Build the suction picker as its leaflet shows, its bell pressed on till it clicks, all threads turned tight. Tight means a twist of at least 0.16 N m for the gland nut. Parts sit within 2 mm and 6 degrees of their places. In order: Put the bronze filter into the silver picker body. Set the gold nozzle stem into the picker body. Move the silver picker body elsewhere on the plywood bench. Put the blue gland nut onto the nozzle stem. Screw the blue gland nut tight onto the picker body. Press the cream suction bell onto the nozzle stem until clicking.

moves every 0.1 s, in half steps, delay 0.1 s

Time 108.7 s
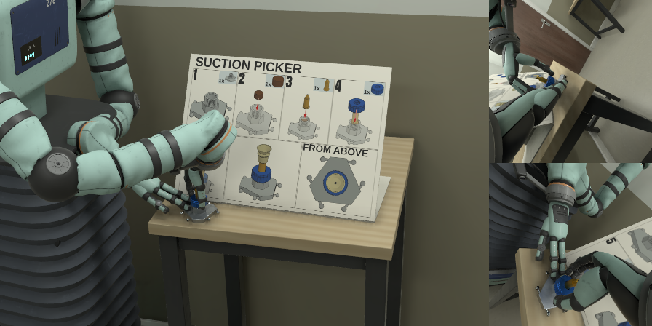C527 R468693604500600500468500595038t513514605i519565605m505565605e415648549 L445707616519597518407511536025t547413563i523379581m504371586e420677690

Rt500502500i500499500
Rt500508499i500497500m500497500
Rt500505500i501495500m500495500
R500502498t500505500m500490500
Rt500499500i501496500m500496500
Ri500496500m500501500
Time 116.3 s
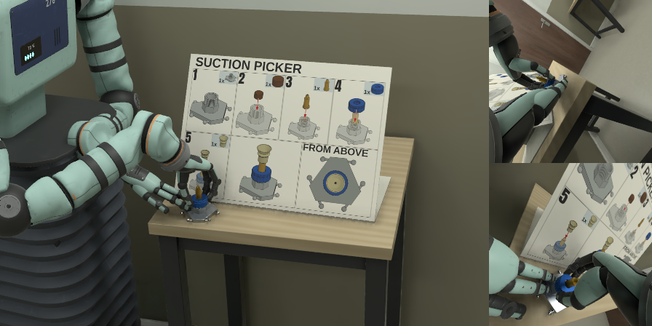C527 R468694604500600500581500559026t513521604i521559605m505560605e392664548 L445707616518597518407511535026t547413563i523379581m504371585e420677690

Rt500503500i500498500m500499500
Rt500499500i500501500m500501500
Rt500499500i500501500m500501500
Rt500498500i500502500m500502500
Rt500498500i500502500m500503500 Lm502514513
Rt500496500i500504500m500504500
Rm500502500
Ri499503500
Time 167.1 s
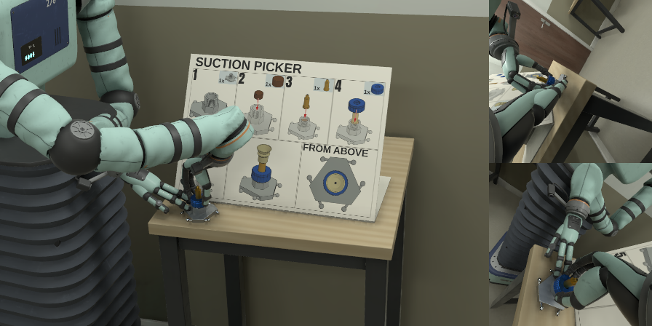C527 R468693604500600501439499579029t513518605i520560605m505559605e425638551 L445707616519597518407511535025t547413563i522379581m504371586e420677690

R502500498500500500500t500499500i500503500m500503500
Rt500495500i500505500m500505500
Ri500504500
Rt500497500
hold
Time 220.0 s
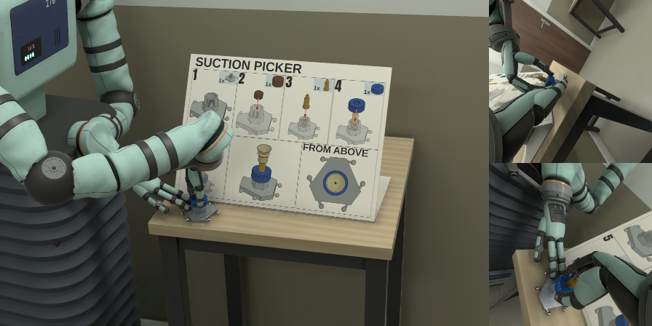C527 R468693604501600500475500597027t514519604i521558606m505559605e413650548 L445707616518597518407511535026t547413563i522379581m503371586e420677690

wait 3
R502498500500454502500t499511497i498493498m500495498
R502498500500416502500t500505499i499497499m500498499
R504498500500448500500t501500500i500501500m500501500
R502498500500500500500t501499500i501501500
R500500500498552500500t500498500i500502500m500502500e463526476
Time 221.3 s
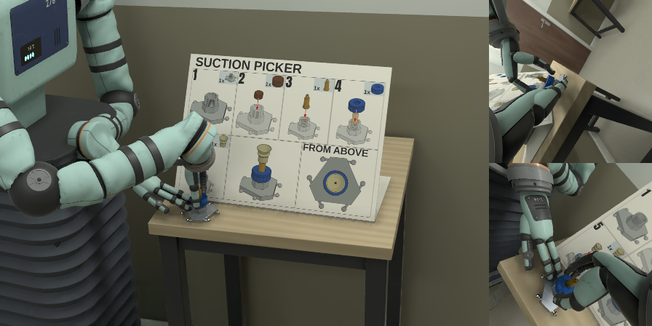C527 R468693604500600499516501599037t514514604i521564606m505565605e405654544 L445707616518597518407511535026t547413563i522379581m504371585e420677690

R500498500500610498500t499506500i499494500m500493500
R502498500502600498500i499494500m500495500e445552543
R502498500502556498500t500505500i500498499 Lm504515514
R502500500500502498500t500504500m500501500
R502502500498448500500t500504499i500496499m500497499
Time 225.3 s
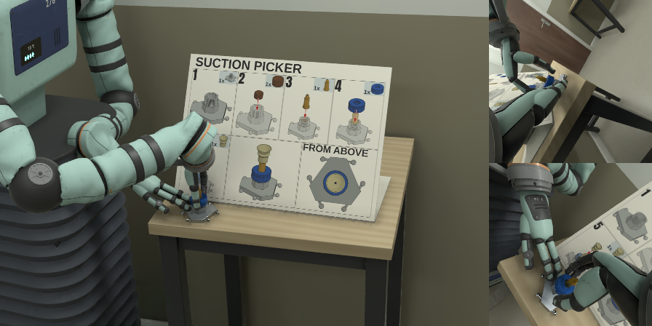C527 R468693604500600499517501599041t513513605i520566606m505566605e407650541 L445707616518597518407511535026t547413563i522379581m504371585e420677690

R502500502500608498500t500506500i500494500m500495500e439550516
R502498500500600498500t500506500i500494500m500495500
R502496500502556498500t500505500i500493500m500495500
R502498500500502498500t500505500i500497500m500495500 Lm503515514
R502502500498448500500t500502499i499497499m500499499 Li504529520
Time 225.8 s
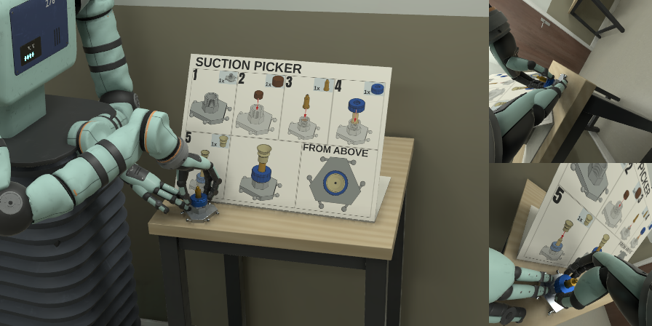C527 R468693604500600501585500552030t513518605i520561606m505561606e393661545 L445707616518597518407511535026t547413563i523379581m504371585e420677690

R502502500500408500500t500507498i499495498m500497498e546450465
R504500498500394502500t501512497i499492498m500495498
R504498498500392502500t501513497m500493498e566456502
R504498498502392502500
R504498500502400502500t500512497i499492498
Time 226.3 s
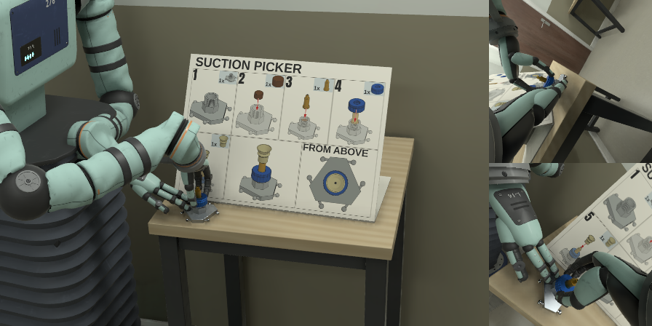C527 R468693604500600499523501597027t513520604i520559605m505560605e406650540 L445707616518597518407511535026t547413563i522379581m503371586e420677690

R504496500502438500500 Lm504514513
R502496500502478500500
hold
R502498500
R502498500500492500500t500509498i499494499m500496499
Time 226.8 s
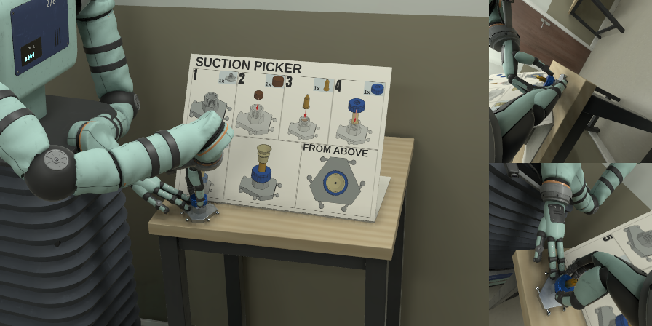C527 R468693604500600501475499597027t513520604i520559605m505560605e415646545 L445707616518597518407511535026t547413563i522379581m504371586e420677690

R502498500498454500500t500503500i500498500m500499500
R502498500498422502500t500499500i500501500m500501500 Lm504514512
R504498502500450502500t500499500i500501500m500501500
R502496502500500500500t500498500i500502500m500502500
R500496500500552500500i500503500m500503500 Lm504514513
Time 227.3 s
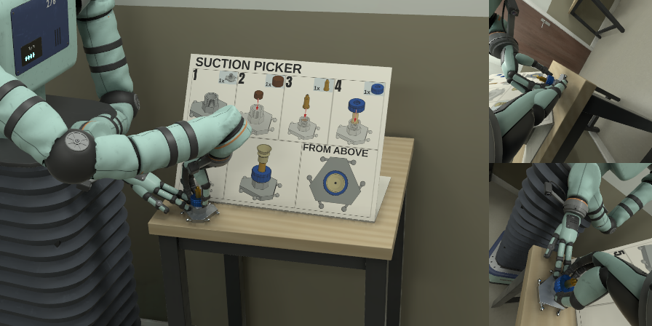C527 R468693604500600500442500581030t514518605i520560606m505561605e423641551 L445707616518597518407511535026t547413563i523379581m504371585e420677690

R500498498500590500500t500496500i500505500m500505500
R500500498500606500500t499496500e425538449
R502500498502610500500i500503500
R502500500502608498500m501501500e428536472 Li505528520
R502500500500608498500t500504500i500496500m501497500
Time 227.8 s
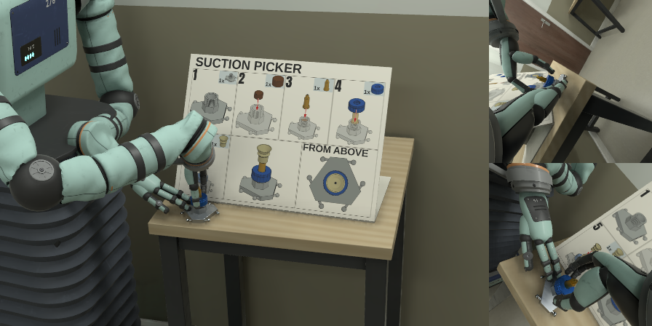C527 R468693604500600499517501599039t513513605i520565606m505566605e408649540 L445707616518597518407511535026t547413563i522379581m504371585e420677690

R502498500502608500500t500506500i500494500m501491500e441550512 Lm504515513
R502498500502600498500m500495500
R502498500500556498500t500505500i500494500m500495500
R502498500500502498500t500504500i499499500m500500499
R502500500500448500500t500501499i499498499m500498499
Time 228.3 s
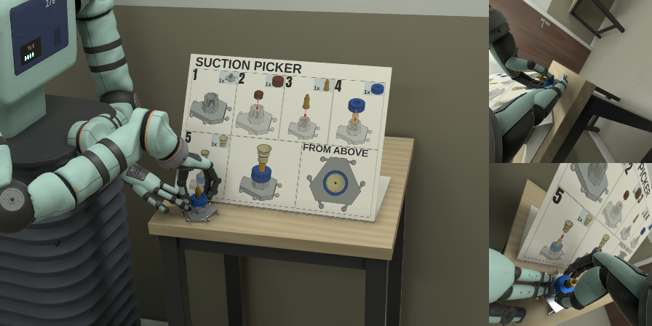C527 R468692604500600500585500552030t513518605i521561606m506561606e395660543 L445707616518597518407511535026t547413563i523379580m504371585e420677690

R502500498500410500500t500506499i499496499m500496499e544448467 Lm503515513
R504500498500396500500t500511497i499493498m500493498
R504498498500392502500t500513497i499492498m500492498e564456506 Li504529520
R504498498502392502500
R502498500502392502500t500509498i500494499m500494498
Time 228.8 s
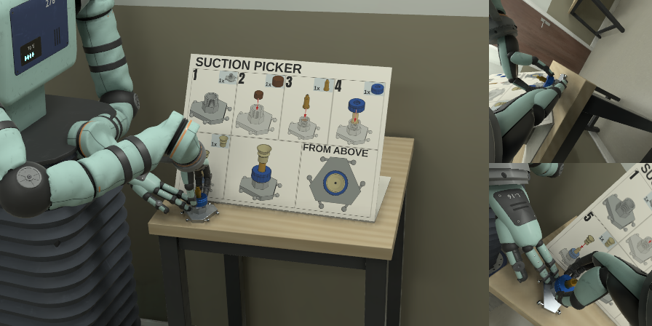C527 R468693604500600499524501597027t514520604i520559605m506560605e407648539 L445707616518597518407511535026t547413563i523379581m504371585e420677690

R502498500500390502500t500503500i500498500m500498500 Lm503515514
R504498500500400502500t500499500i500501500m500501500
R502498500500446500500t500499500i500502500m500502500
R502498500500500500500t500498500i500503500m500503500
R500498500500552502500t499498500i500503500m500503500
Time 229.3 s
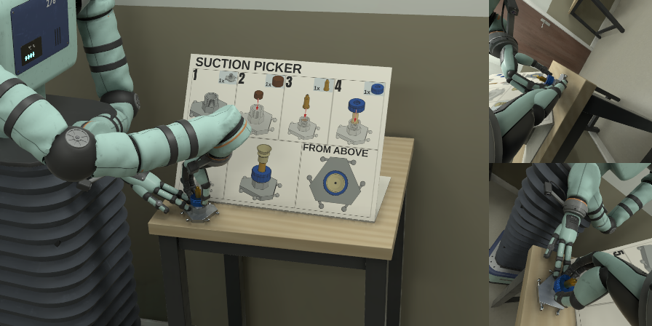C527 R468693604501600500442500581030t514518604i520560605m506561605e423640550 L445707616518597518407511535026t547413563i523379581m504371586e420677690

R500500500500590502500t499496500i500505500m500504500
R502500498500604500500t499496500e429536446 Li504528520
R502500498500608498500
R500500500500608500500e432532466
R502498502502608500500t500504500i500497500m500497500
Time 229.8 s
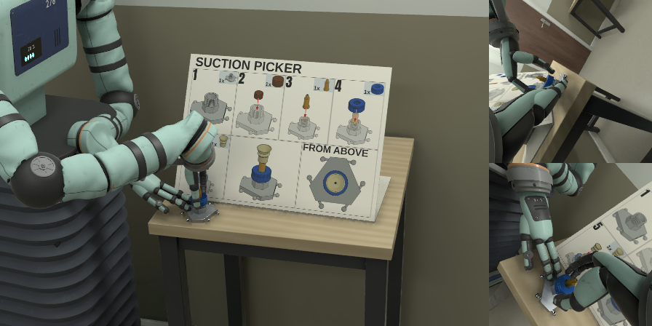C527 R468693604500600499516501599039t513514605i520566605m506566605e409647539 L445707616518597518407511535026t547413563i523379581m504371586e420677690

R502498502502608498500t500506500i500491500m500495500e441548510
R502498502502600498500i500495500m500495500
R504498500500556498500t500505500i500495500m500495500
R502498500500502498500t500504500i500501500m500497500
R502500498500448500500t500502500i500498500m500499500
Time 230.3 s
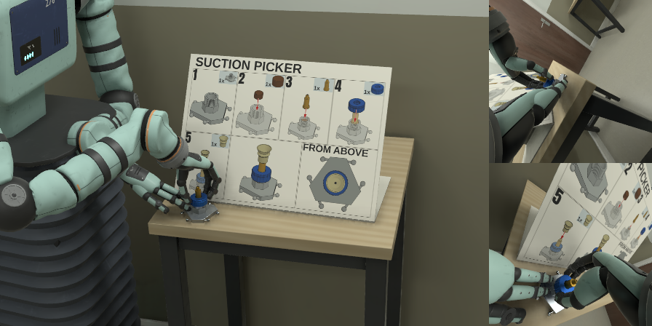C527 R468692604500600500586500552030t513518605i520560605m506561606e396657541 L445707616518597518407511535026t547413563i523379581m504371585e420677690

R502502498498410500500t500507498i499496499m499497498e544446469
R504500498500396500500t500511497i499492499m499494498
R504498498502392502500t500513497m500493498e562460510 Lm503516513
R504498498502392502500i499492498m500493498 Li504529520
R504498500502390500500t499509498i499494499m500495499
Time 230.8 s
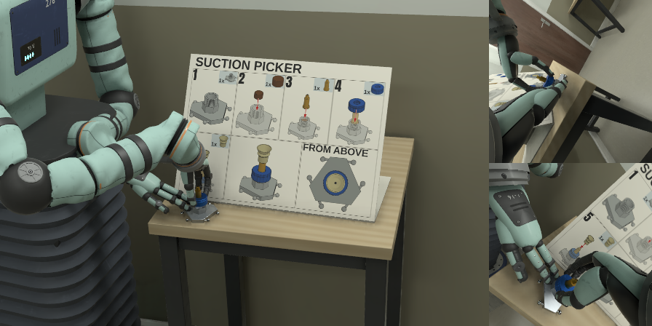C527 R468693604500600499524501597027t514520604i520560606m505561605e407646537 L445707616518597518407511535026t547413563i523379581m504371585e420677690

R504498502500390500500t500503500i500498500m500498500 Lm503516514
R504498502500400502500t500499500i500501500m500501500 Lm503517514
R502498502500444502500t500499500i500502500m500502500
R502498502500498500500t499499500i500503500m500503500
R500498500498552500500t499498500i500503500m500503500 Lm503517515
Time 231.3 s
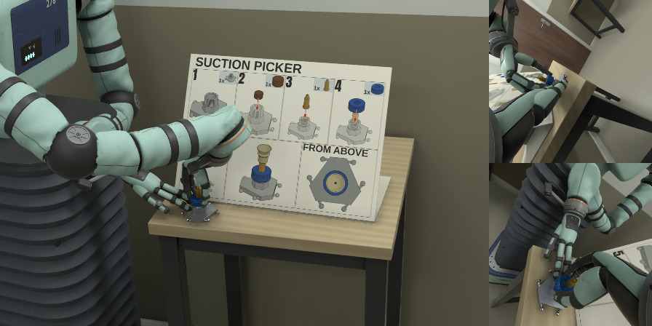C527 R468693604500600501442499581030t515518605i520561606m505561605e423639549 L445707616518597518407511535025t547413563i523379581m504372586e420677690

R500498498498592502500t499496500i500505500m500504500
R500500498500606500500t499495500
R500500500502608498500e429530452 Lm504516514
R502498500502608498500 Li504528520
R502498500502608500500t499505500i500496500m501497500e441536484 Lm504515514
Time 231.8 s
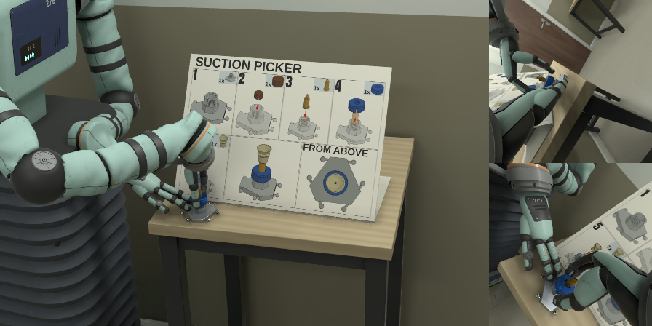C527 R468693604500600499517501599040t513513605i520566606m505566605e409644537 L445707616519597518407511535025t547413563i522379581m503372586e420677690

R500500502502608500500t500506500i500490500m501491500
R502498502500600498500t500506500i500494500m500495500
R504498500500556498500t500505500i500494500m500499500 Lm504515514
R504500498500500498500t500505500i499499500 Lm504515513
R502502498500446500500t500504499i499495499m500497499e519470479 Lm504514513
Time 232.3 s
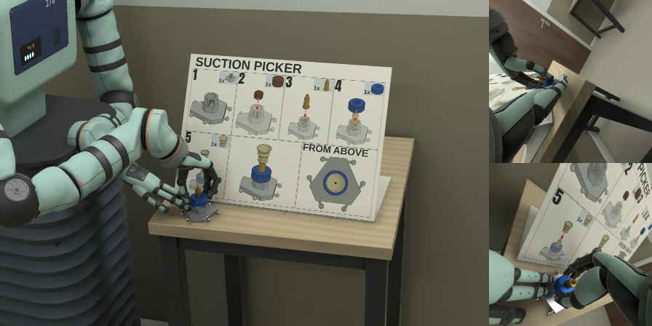C527 R468692604500600500586500551030t513518605i521561606m505562606e398654539 L445707616518597518407511535026t547413563i523379580m504371585e420677690

R502502498500410500500t500509497i499493498m500494498
R504500498500396500500t501512496i499490497m500491497 Lm504516514
R504498498500392502500t500512497i499491498m500492498e559460512 Lm504515514
R504496498502392502500
R504496500502398500500 Li503529520m504516513
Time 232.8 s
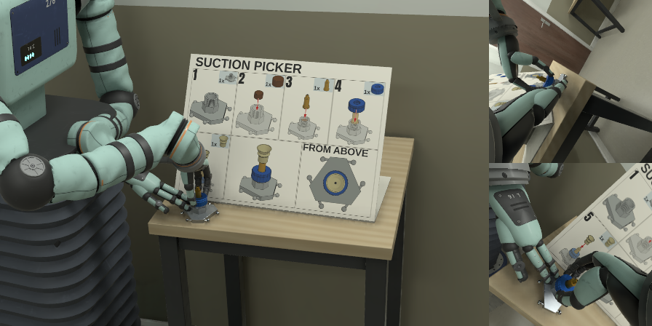C527 R468693604500600499524501597026t514521604i520559605m506561605e409644536 L445707616518597518407511535026t547413563i523379580m504371585e420677690

R504496500502436500500 Lm504515513
Rt499512497
Lm503516513
R502496500t498510498i499494499m500495499
Rt498508498i499495499m500496499
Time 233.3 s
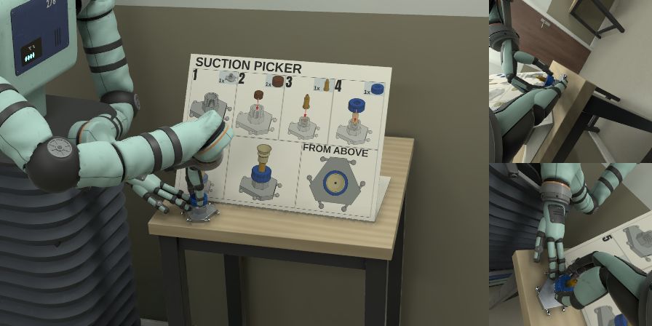C527 R468693604500600501476499597026t514520604i520559605m506560605e417640542 L445707616518597518407511535026t547413563i522379581m504371585e420677690

Lm504517514
R502496502500498500500e491524515
Re480548531
Rt498510498i499494498m500495498e478554539
Rt499511497i499493498m500494498e479552543 Li504528520m504517515
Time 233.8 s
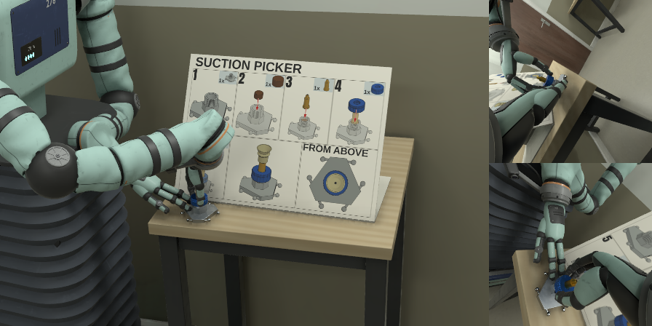C527 R468692604500600501475499597027t513520604i520559606m506560605e415646545 L445707616518597518407511535025t547413563i522379581m503372586e420677690

R502498500t499512497m500493498e481548549
Re486534539
Lm504516514
Rt499510498i499494499m499494498 Lm504515514
Rt499508498i499495499m500495498
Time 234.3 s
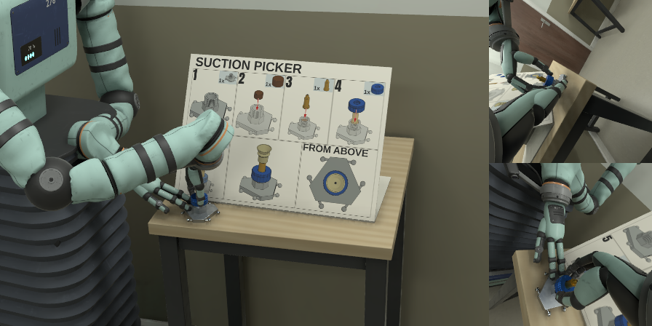C527 R468693604500600501475499597026t513520604i520558605m506560605e411656555 L445707616518597518407511535026t547413563i522379581m503371585e420677690

hold
hold
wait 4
R502498500500454500500t499506499i500497499m500497499 Li504529520
R502498500500416500500t500502500i500499500m500499500
Rt501500500i500501500m500501500 Lm505515514
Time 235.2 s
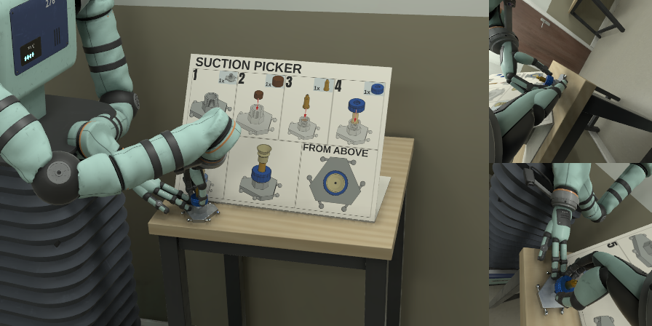C527 R468693604501600501453500588027t513519604i520558605m506560605e414654556 L445707616518597518407511535026t547413563i522379580m503371585e420677690

R504498500498502502500t500499500i500502500m500502500
R504498498498552502500t499498500i500503500m500503500e465528486 Li504529520m505515513
R502498498500590500500t499498500i500503500m500503500 Lm505516514
R500500498500606500500t500495500i500506500m500505500
R500500498500608500500t500496500m500503500e415554489 Lm505515513
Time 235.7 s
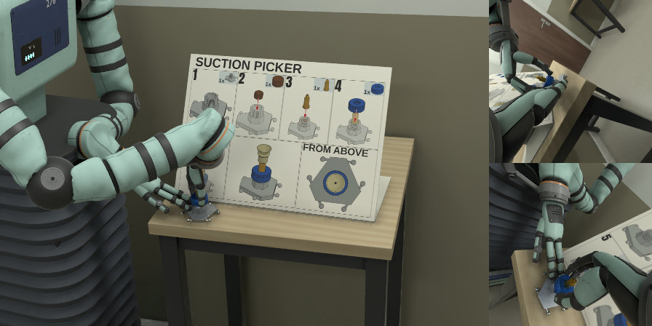C527 R468692604500600499486501599033t513517604i520562605m506564605e411656555 L445707616518597518407511535026t547413563i522379581m504371586e420677690

R502500500500608498500
R502500500500608498500t500504500i500496500m500497500e422550523
R502500500502606498500t500506500i500493500m500491500
R502498500500598498500i500495500m500495500
R502498502500554500500t500505500i500494500m500495500e477514519
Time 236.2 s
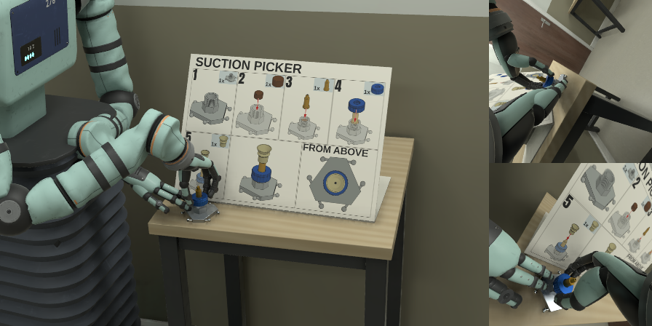C527 R468692604500600500578500563031t513517604i521562606m506561605e390669558 L445707616518597518407511535026t547413563i522379581m504371585e420677690

R502500500500500500500t500499500i499499500m500499500e505490476
R502502500498448500500t500505499i499497499m499496499
R502502498500410500500t501510498i499495499m499495498 Lm504516513
R502500498500394502500t501514497i499493499m500494498e565452458
R502498498500390502500t500513497m500494498
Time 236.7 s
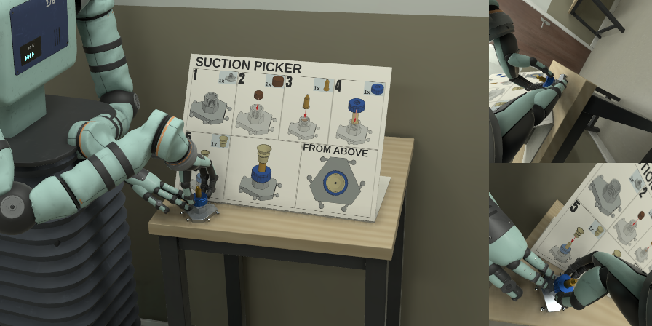C527 R468692604500600499553500585028t514520604i520560605m505559605e393665552 L445707616518597518407511535025t547413563i523379581m504371586e420677690

R502498498502390502500t500513497i499492498m500493498
R502498498502392502500t500509498i500494499m500495499e581450519
R502498500500390500500t500503500i500498500m500498500 Lm504515513
R502498500500398500500t500499500i500501500m500501500
R502498498500446502500t501499500 Li504528520m504515514
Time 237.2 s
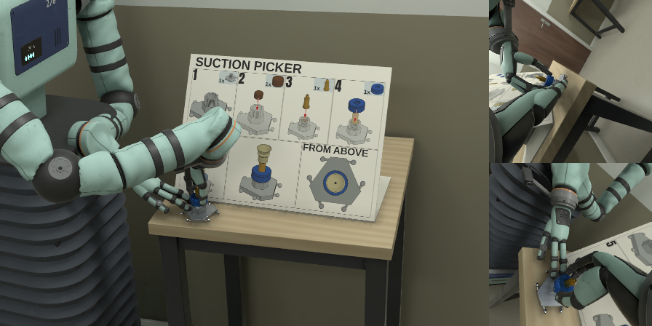C527 R468692604501600500453500589028t513519604i520561606m505560605e415651553 L445707616518597518407511535025t547413563i523379581m504372585e420677690

R502498498500502502500t500498500i500502500m500502500
R502498498500554500500t500497500i500502500m500502500
R502500500500590500500t500495500i500505500m500505500e434546468
R500500500500606500500
R500500498500610500500t500497500i500503500e417552479
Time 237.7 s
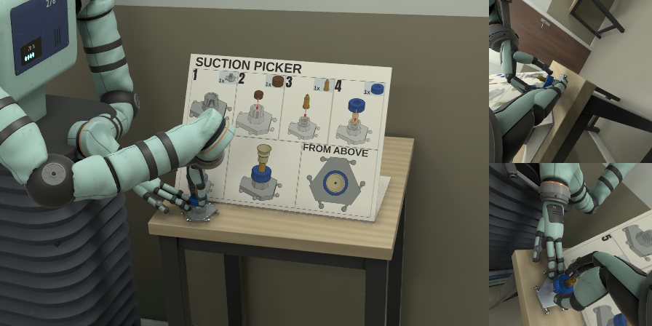C527 R468692604500600500486500599036t513515604i520565606m505564605e412653552 L445707616518597518407511535026t547413563i523379581m504371585e420677690

R502500500500608500500
R502500500502608498500t499504500i500497500m500497500e425548512
R502498500502608498500t499506500i500491500m500495500
R502498502500600498500i500492500e445546553
R504498502500556498500t500505500i500493500m500495500
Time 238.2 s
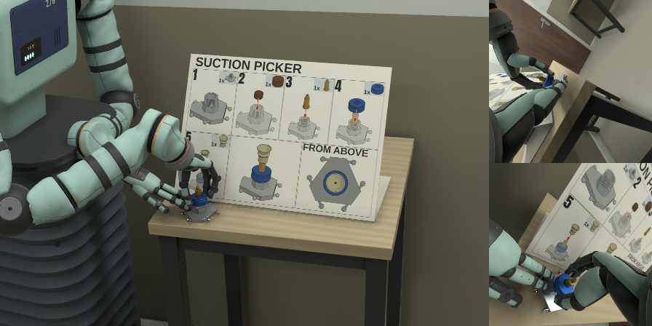C527 R468692604499600500577500563032t512517604i520562606m505563605e392666552 L445707616518597518407511535026t547413563i523379581m504371585e420677690

R504498500500502498500t500499500i500499499m500495500
R502500498500448500500t501500500i500498499m501497500
R502500498500410500500t501506499i499495499m500499499e549458451 Lm504516515
R502500498500396500500t501512498i499492499m500497499
R502498498500392502500t501514496i499490498m500494497e573450484 Li504529520
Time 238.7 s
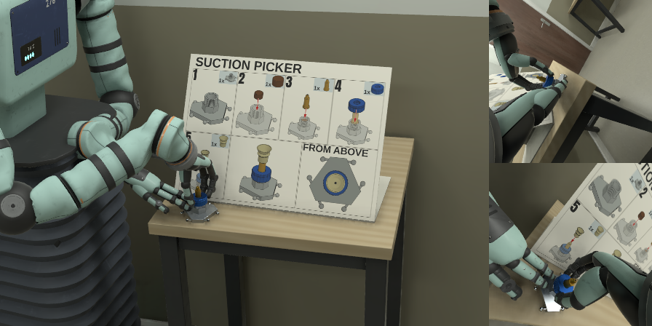C527 R468693604501600499553500585029t513518605i520560606m505560605e394664550 L445707616518597518407511535026t547413563i523379581m504371585e420677690

R504498498502390502500t500513497 Lm504515514
R504498500502390502500t500509498i499493498m500495498 Lm504516514
R502498500500392502500t500503500i499498500m500499500
R502498500500402502500t500499500i500501500m500501500
R504496498500446500500t500499500i500502500m500502500 Lm504515513
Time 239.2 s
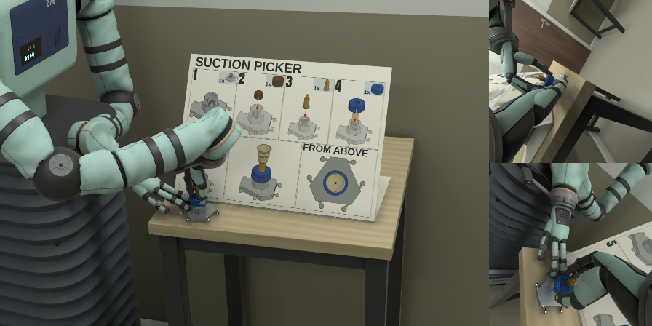C527 R468692604500600500454500589028t513519604i520560606m505560605e415650552 L445707616519597518407511535026t547413563i523379581m504371586e420677690

R502498498500500500500t500498500i500502500m500502500e500504504 Lm504516513
R500500500500552502500t500497500i500502500m500503500e463530480
R500498500500590502500t500495500i500506500m500505500
R502498498500606500500i500505500m500504500 Lm503516514
R502500498500610498500i500503500e417550477 Li504528520m503517514
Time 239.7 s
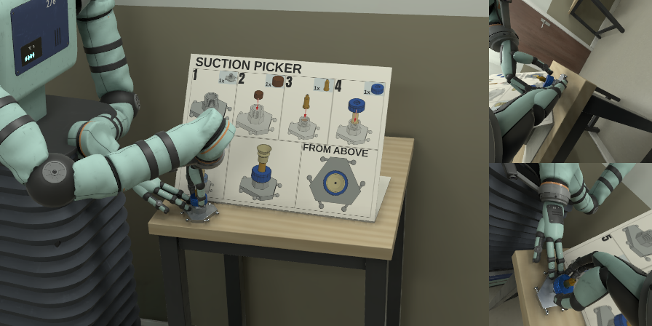C527 R468692604500600500486500599037t513515604i520565606m505565605e413652550 L445707616519597518407511535025t547413563i523379581m504371586e420677690

R500500500500608498500
R502500500502608500500t499504500i500497500m500497500e425548510
R502500502502608498500t499506500i500491500m500492500
R502498502500600498500i500494500m500490500e445548549
R502496500500556498500t500504500i500493499m500495500 Lm503517515
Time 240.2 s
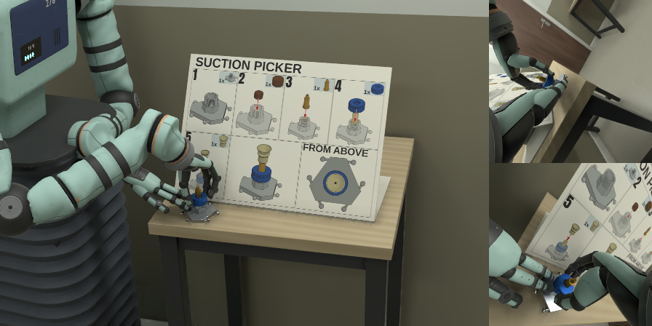C527 R468692604500600500577500563032t513517604i520562606m505562605e393665550 L445707616518597518407511535025t547413563i523379581m504372586e420677690

R504498500500502498500t501500500i500497499m501500500
R504500500500448500500t501505499i499496499m500498499 Li503528520
R502500500500408502500t501511498i499495499m500496498e549454453 Lm503516515
R502500498500394502500t500514497i499493499m500494498
R502498498500392500500e571452486
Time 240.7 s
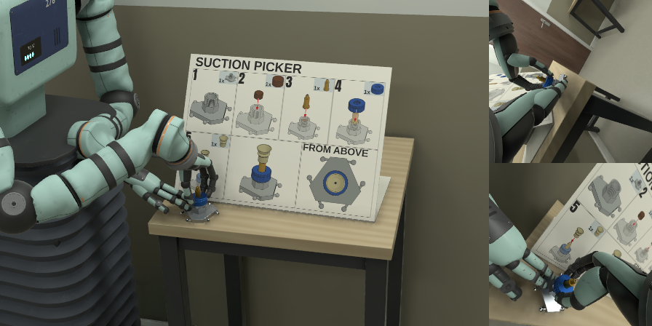C527 R468692604500600499553500585028t513519604i520560605m505559605e395663549 L445707616518597518407511535026t547413563i522379581m503371586e420677690

R502498498502392500500i499492498 Li504528520m504516514
R502498500502398502500i499491498m500494498 Lm504515514
R504498500500438502500
R504498500500480500500 Lm504515513
R502498498500496500500
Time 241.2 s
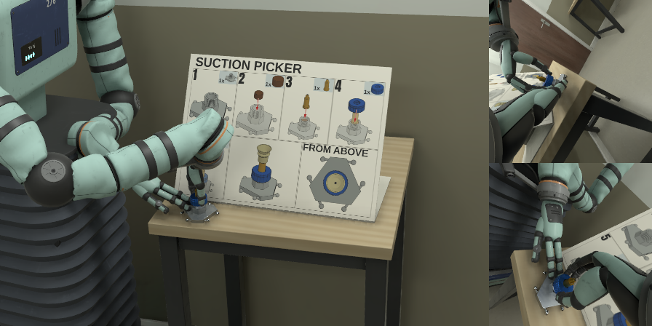C527 R468692604500600500476500597027t513520604i520559605m505559605e413651549 L445707616519597518407511536026t547413563i522379581m504371586e420677690

hold
Lm504516514
Lm504517514
R502498498500498500500t501510498i499493499m500495499
R500500500500462502500t500504499i500497499m500498499
R500500500500422502500t500499500i500501500m500501500
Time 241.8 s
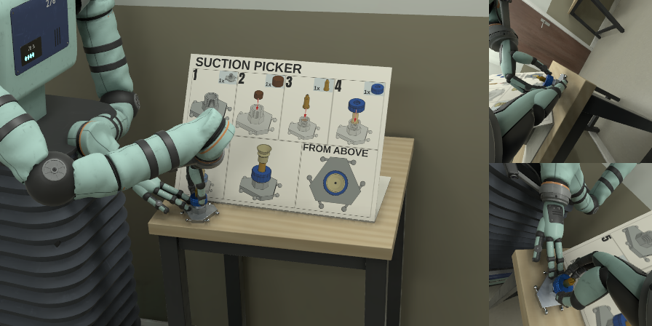C527 R468692604500600500471500596027t512520604i520560606m505559605e413651549 L445707616518597518407511536026t547413563i522379581m504371585e420677690

R502498500500442500500
R502498500500490500500t501498500i500502500m500502500
R500498500500544500500t500498500i500502500m500502500e467524482
R500500498500586500500t500496500i500505500m500505500
R500500498500604500500t500495500 Lm503517515
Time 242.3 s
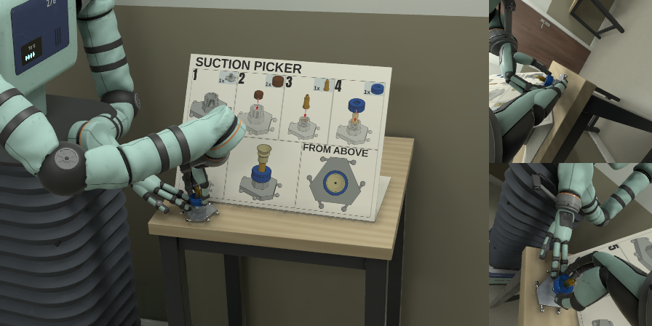C527 R468692604500600500463500593033t512517604i521562605m505562605e418648552 L445707616519597518407511536025t547413563i523379581m504371586e420677690

R500500500500608500500e420548469
R502500500502608500500t500498500
R502498500502608498500t500503500i499497500m500498500e426548502
R502498502500610498500t500506500i499494500m500495500
R502498502500606498500e443552547
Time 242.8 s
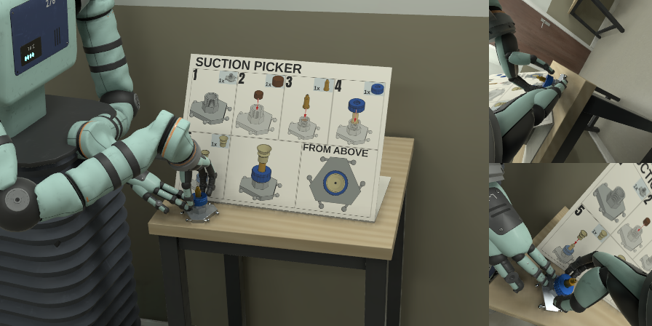C527 R468692604500600499560501580038t512514604i520565606m505565605e397660546 L445707616518597518407511535026t547413563i522379581m504371586e420677690

R502498500502566498500t500505500i500494500m500495500
R502498500500514498500t500504500i500494500m500495500
R502500500500458500500t500501500i500499500m501500500
R502502500500414502500t501504499i500497499m500498499e545454453
R504500498500396500500t501509498i499495498m500496498
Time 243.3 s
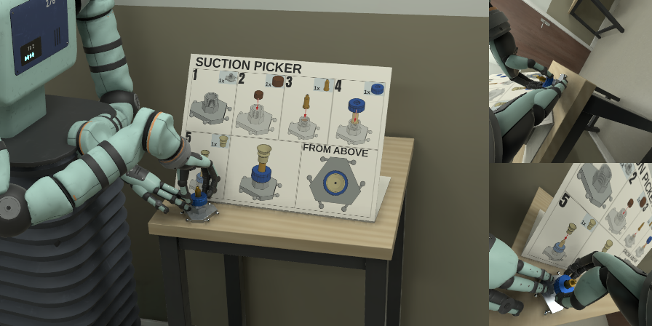C527 R468692604500600500572500570030t512518605i520560606m506561606e392665550 L445707616518597518407511536026t547413563i522379581m504371586e420677690

R504498498502392500500t501513497i499492498m499493498e569450484
R504498498502390502500
R504496500500394502500t499512497i499492498m500493498
R504496500502428500500 Li504529520
R504496500502472500500
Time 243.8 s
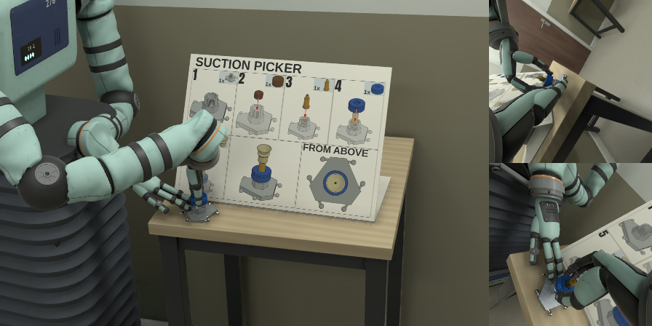C527 R468692604501600500482500598027t514520604i520559605m505560605e411651547 L445707616518597518407511535026t547413563i522379581m504371586e420677690

R502498500 Lm504517515
hold
Rt499508499i500495500m500495499
Rt499507499i500496500m500496499
Rt500503500i500498500m500498500 Li504528520
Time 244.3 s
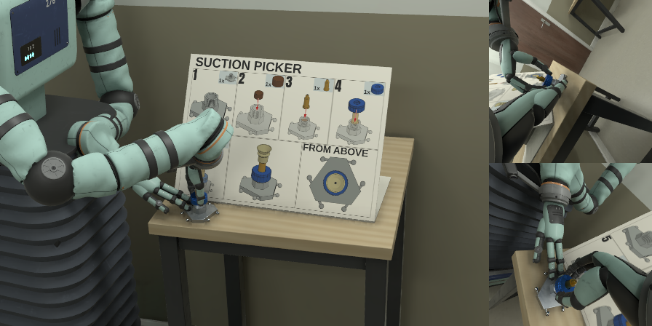C527 R468692604501600500476500597027t513519604i520559605m505560605e413650548 L445707616518597518407511535026t547413563i523379581m504371586e420677690

Rt501500500i499500500m500500499 Lm504517514
Rt500499500i499501500m500501500
Ri500502500m500502500
Rt500498499i500503499m500502500
Rt500496500i500504500m500504500
